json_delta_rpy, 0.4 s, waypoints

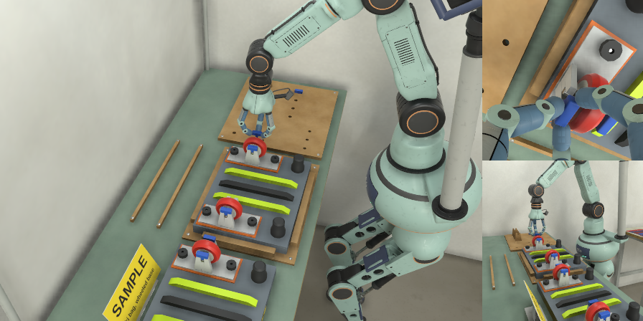R 406 -27 118, 0 0 -100, 22 98 0, 20, tips 0 -7 145, 20 10 146, -22 11 146. Base. Camera 384 1141 1074, 5 -73 -68, -100 -7 1

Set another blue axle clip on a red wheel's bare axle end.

{"arm": {"position": {"x": -1.0, "y": 0.3, "z": -3.0}, "rotation": {"roll": 1.8, "pitch": -0.9, "yaw": -0.5}, "grip": 0.04, "thumb": {"thumb_x": 0.0, "thumb_y": 3.4, "thumb_z": -1.8}, "index": {"index_x": -8.9, "index_y": -3.1, "index_z": -3.8}, "middle": {"middle_x": 8.7, "middle_y": -3.3, "middle_z": -3.0}}, "base": {"forward": -0.1, "left": 0.1, "turn_left": 0.0}}
